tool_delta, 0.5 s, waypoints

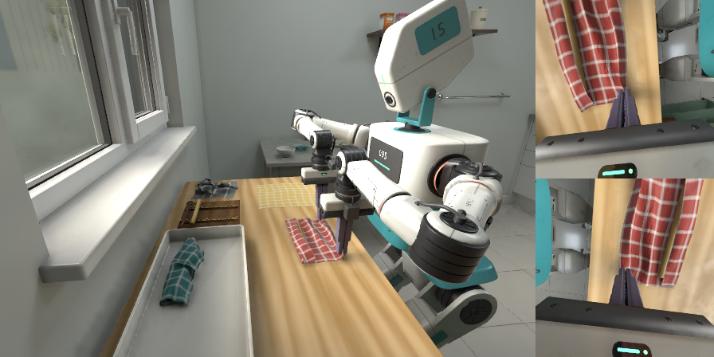R 178 458 880, 3 100 -9, -99 2 -10, 2. L 198 458 678, 0 100 9, 99 -1 10, 2. Base. Camera 485, -1 34 94, 100 1 0

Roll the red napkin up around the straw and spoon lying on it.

R502514465506499500502 L504485470502500500501 B500500500
